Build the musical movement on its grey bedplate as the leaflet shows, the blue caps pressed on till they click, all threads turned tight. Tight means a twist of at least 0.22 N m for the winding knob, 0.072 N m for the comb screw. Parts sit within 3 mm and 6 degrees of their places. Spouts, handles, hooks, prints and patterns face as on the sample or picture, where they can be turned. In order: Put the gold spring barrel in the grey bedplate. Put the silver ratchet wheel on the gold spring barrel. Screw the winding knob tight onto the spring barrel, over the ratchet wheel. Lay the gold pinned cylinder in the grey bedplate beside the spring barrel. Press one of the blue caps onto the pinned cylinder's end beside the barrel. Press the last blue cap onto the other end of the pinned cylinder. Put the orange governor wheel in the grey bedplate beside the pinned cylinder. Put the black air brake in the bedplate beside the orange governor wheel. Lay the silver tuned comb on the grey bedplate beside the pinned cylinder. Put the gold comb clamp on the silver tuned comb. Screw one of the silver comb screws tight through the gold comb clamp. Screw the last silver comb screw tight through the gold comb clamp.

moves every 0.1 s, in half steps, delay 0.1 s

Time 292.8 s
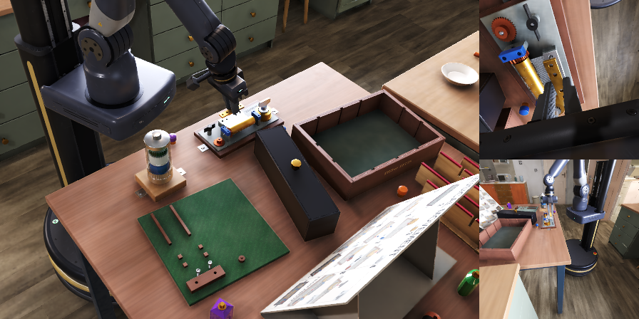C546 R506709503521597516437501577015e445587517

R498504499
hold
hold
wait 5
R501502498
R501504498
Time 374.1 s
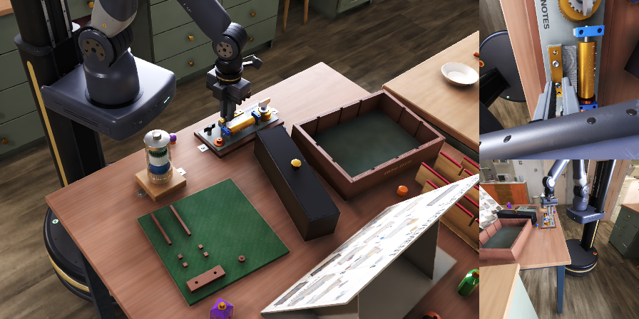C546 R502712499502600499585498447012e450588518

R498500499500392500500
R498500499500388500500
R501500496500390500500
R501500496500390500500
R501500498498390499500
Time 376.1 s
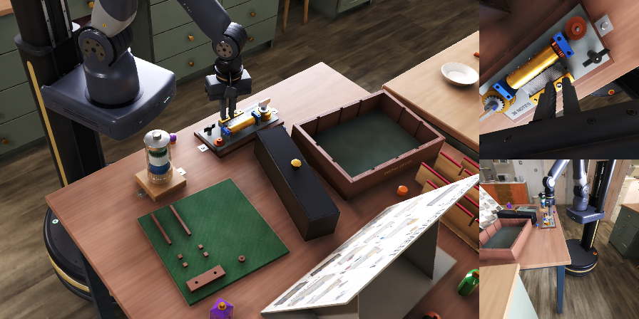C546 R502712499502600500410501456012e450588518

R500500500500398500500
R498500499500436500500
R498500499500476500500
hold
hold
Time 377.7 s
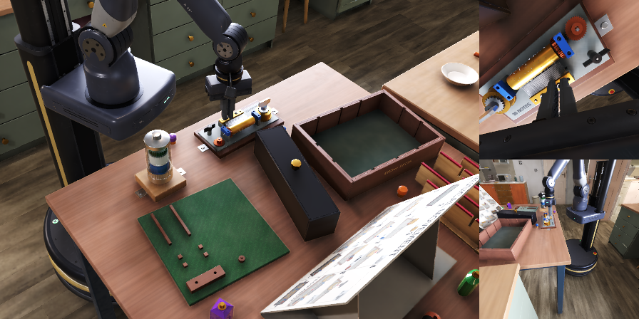C546 R502712499501600499403501475006e450588518

R498500499500606500500
R500500500501606498500
R501500498501604498500
R501500498500604500500
R500500500500606500500
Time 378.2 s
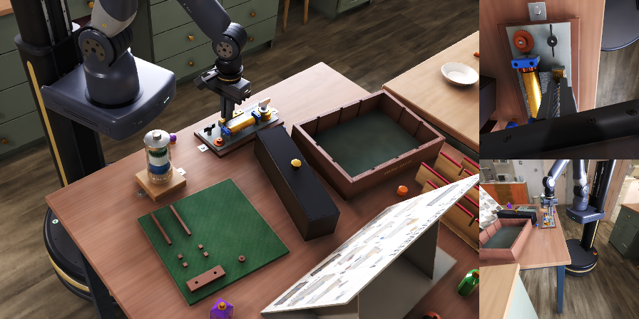C546 R502712499501600500427501568006e450588518

R501500498501604498500
R501500498501606498500
R501500498500606500500
R501500498500604500500
R501500498501606498500
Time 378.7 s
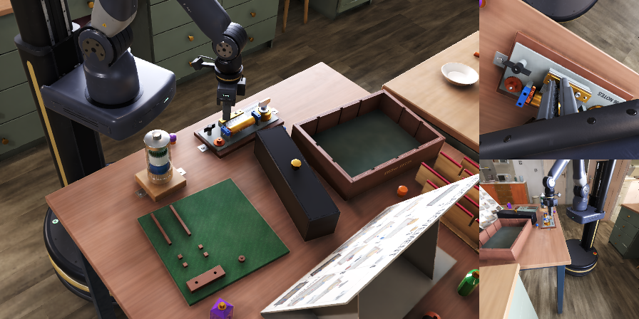C546 R502712500501600499517500599007e450588518

R501500498501606498500
R501500498500606500500
R499500498500604500500
R501500498500604500500
R499500498500606500500
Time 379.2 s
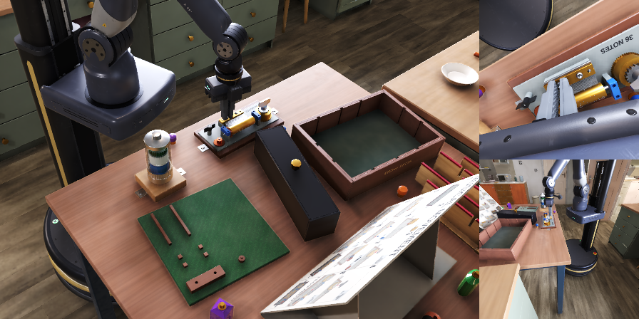C546 R502712499501600500592499540006e450588518

R501500498501606498500
R501500498501606498500
R501500498500608500500
R501500498500606500500
R501500498498586499500
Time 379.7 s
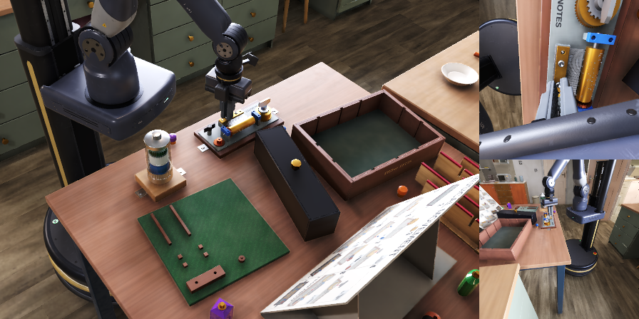C546 R502712499501600500584499445007e451588517

R500500500499548498500
R501500498501522498500
R501500498500514500500
R501500498500510500500
hold
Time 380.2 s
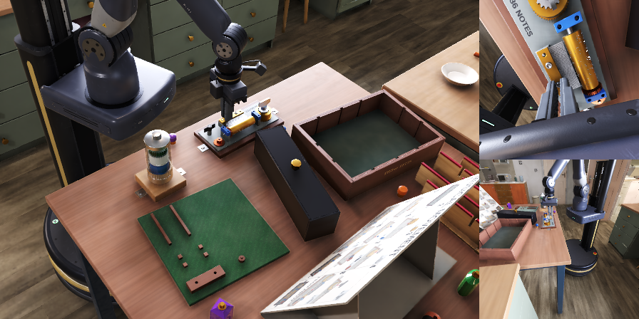C546 R502712499501600500552499415007e450588518

hold
R501500498498500499510
R501500498498500499507
hold
hold
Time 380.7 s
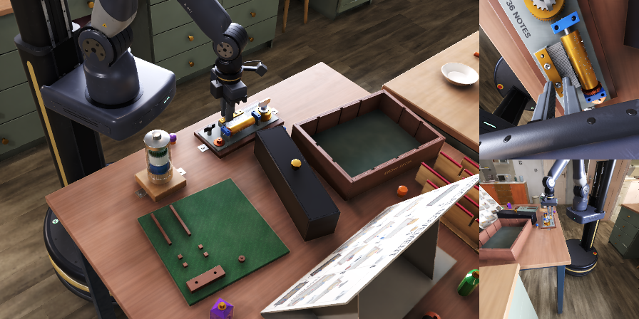C546 R502712499501600499550499414014e451588518

R498488499
R498468499
R498444499
R500426500
R500418500
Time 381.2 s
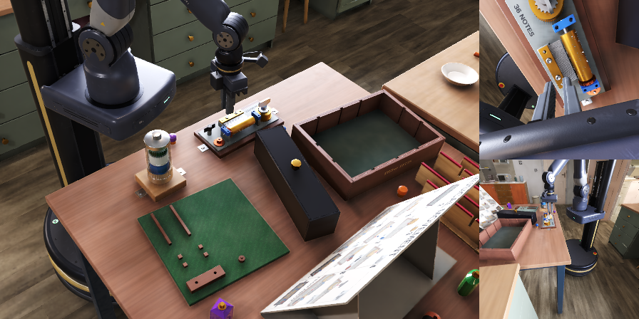C546 R502703499501600499550499414014e445586519

R498420499502500501500
R498432499
R500448500
R500468500
R498488499
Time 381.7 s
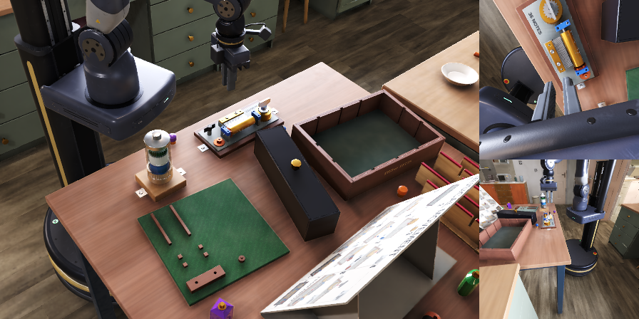C546 R502685499501600500550499414014e433583524

R498498499
hold
hold
hold
hold
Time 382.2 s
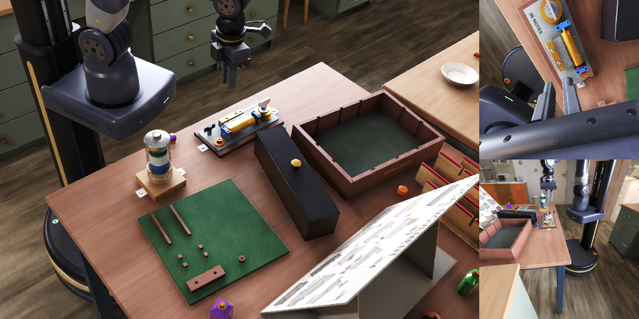C546 R502684499501600500550499414014e432583524

hold
hold
hold
hold
hold
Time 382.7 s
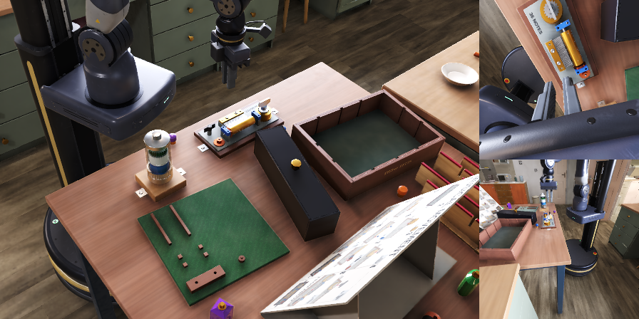C546 R502684499501600500550499414014e432583524

done
